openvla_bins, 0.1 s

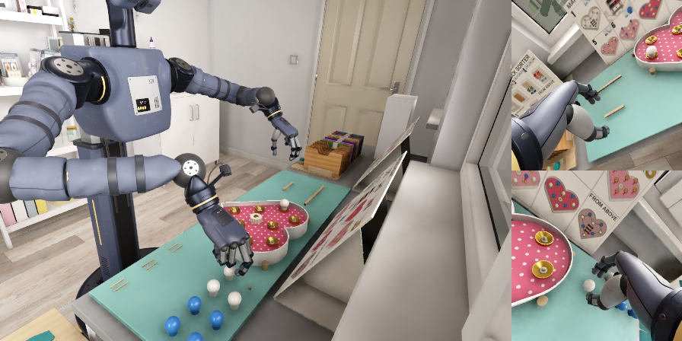R -56 202 622, -6 92 39, 84 26 -48, 39, tips 15 19 124, 24 74 125, 7 73 125, -10 40 65, -21 39 59. L 103 -60 1053, -6 92 39, -84 -26 48, 56, tips 15 -11 124, 24 -82 126, 6 -82 125, -10 -40 66, -22 -39 59. Base. Camera 489, 6 -92 -39

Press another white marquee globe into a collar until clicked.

128 130 129 128 129 127 86 128 128 128 128 128 128 128 128 128 128 128 128 128 128 128 128 128 128 128 128 128 148 128 128 128 128 128 128 128 128 128 128 128 128 128 128 128 128 128 128
